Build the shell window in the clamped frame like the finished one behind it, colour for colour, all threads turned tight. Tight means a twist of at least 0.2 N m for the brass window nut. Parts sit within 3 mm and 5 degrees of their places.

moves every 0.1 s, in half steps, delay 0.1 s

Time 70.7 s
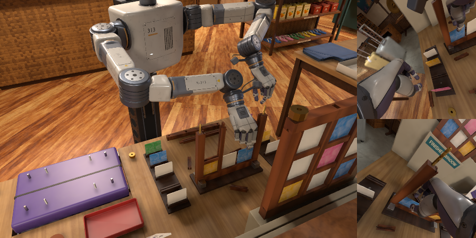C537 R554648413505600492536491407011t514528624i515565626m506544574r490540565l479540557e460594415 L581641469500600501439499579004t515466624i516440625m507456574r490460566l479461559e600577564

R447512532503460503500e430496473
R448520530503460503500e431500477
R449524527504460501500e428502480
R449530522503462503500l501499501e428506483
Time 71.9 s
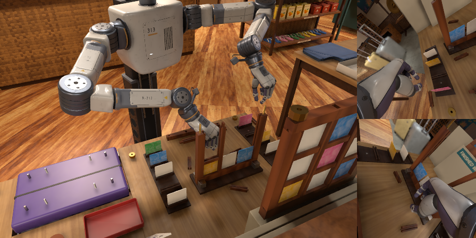C537 R522661420502600499592498462011t515528624i515565626m506544574r490540566l479539560e418593408 L581641469500600501439499579004t515466624i516440625m507456574r490460566l479461559e600577564

R444526488500460503500e449478505
R445528486500460503500e455476505
R452528488500464503500e467478504
R462526489501472501500
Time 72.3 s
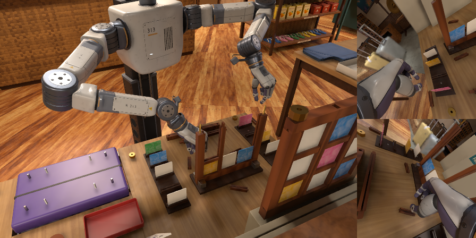C537 R511666418501600500599499487011t515528624i515565626m506544574r490540566l479539560e409589409 L581641469500600501439499579004t515466624i516440625m507456574r490460566l479461559e600577564

R475518491500480500500
hold
hold
hold
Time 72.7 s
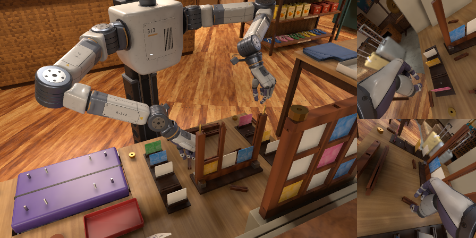C537 R507669416501600500600499499011t515528624i515565626m506544574r490540566l479539560e407588409 L581641469500600501439499579004t515466624i516440625m507456574r490460566l479461559e600577564

R501518501
R501536501
R500538500501500501500
R500526500t500504500i500495500
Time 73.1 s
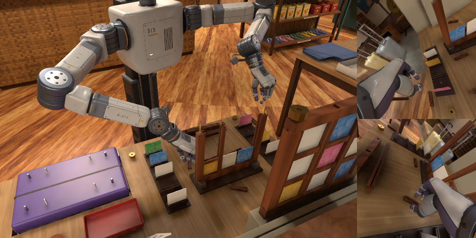C537 R507674416500600500600500499011t515528624i515565626m506544574r490540566l479539560e408590409 L581641469500600501439499579004t515466624i516440625m507456574r490460566l479461559e600577564

R500514500
Rt501504500i501494500
R500502500t501504500i501494500
Rt500504500i501494500
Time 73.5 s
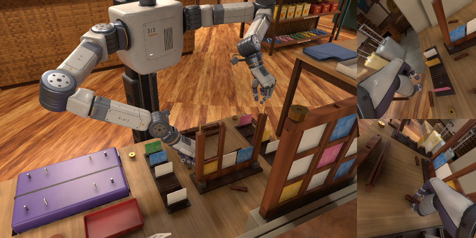C537 R507676416500600501600500499005t515532624i516560626m506544574r490540566l479539560e409591409 L581641469500600501439499579004t515466624i516440625m507456574r490460566l479461559e600577564

Rt500499500i500497500
Rt500504498i501493497m500499499l500500499
Rt501510496i502489495m500500497r500500497l500500498
R504486501499506501500t501515495i502487494l501500497
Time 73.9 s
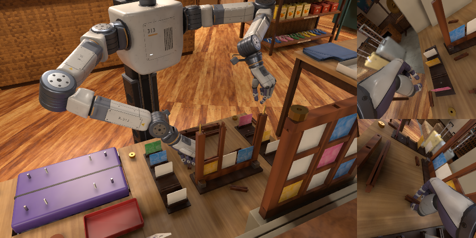C537 R507676416500600501600500498003t515533624i516557625m506544573r490540564l479539559e409591409 L581641469500600501439499579004t515466624i516440625m507456574r490460566l479461559e600577564

R513456502499514501500m500500497r500500497
R527428505500526500500t502514496i502488496m500500497r500500497l501500497
R541416508500534500500m500500497r500500497
R551416512500540500500m500500497l500500497e537480492
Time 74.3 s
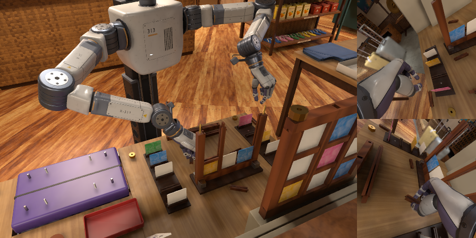C537 R511665417500600501599500484002t515534624i516557625m506544570r490540561l480539556e410589409 L581641469500600501439499579004t515466624i516440625m507456574r490460566l479461559e600577564

R556418515500540500500m500500497r500500497e553480491
R556420518500542500500e561476491
R556422521500542500500i502487495m500500497r500501497l500501498e568478493
R559420518500542500500e575470494
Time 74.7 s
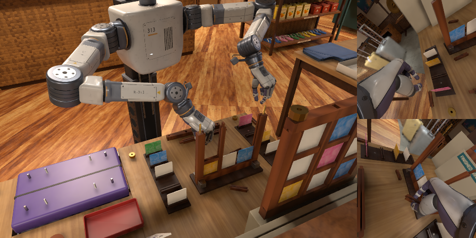C537 R522649420500600501590500457002t515534624i516558625m507544567r491540558l479539553e421585407 L581641469500600501439499579004t515466624i516440625m507456574r490460566l479461559e600577563

R562420513500542500500m500500497e582468499
R562422501500542500500e585460504
R561424491500540500500m500501498r499501499l500501499
R563428481499540501500
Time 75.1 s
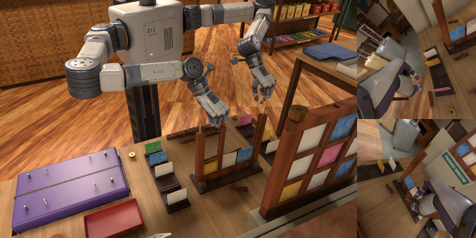C537 R534634421500600501575500434002t515534624i516557625m507544564r490541557l479540552e436578408 L581642469500600501439499579004t515466624i516440625m507456574r490460566l479461559e600577564

R566430473499540501500
R570438466500542500500
R573444460500542500500r500502499l500501499
R566454464500536500500
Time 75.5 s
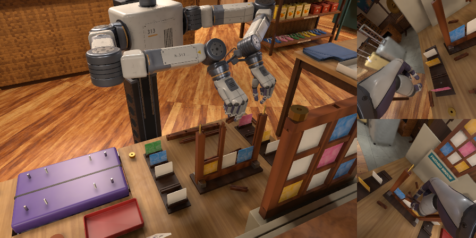C537 R547621415500600501554501416003t515534624i516557625m507545563r490542556l478541551e453572412 L581641469500600501439499579004t515466624i516440625m507456574r490460566l479461559e600577564

R551466473500528500500
R536476479499520499500
R526482484497514500500e532484516
R517488489497510500500
